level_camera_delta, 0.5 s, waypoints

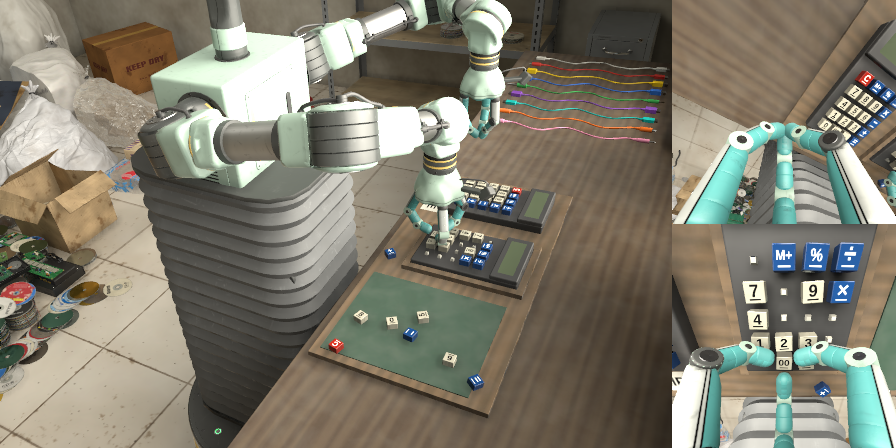R 145 701 954, 0 100 0, -85 0 -53, 25, tips 0 -20 132, 18 10 133, -17 10 132. L 272 623 1225, 0 100 1, 55 1 -84, 0, tips 0 9 147, 7 -2 147, -6 -3 147. Base. Camera 744, -4 57 82, 100 8 0

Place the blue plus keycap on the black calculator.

R469492493500508500501t500500500i500500500m499500500 L500500500500500500501t500497498i495504498m505503497 B500500500
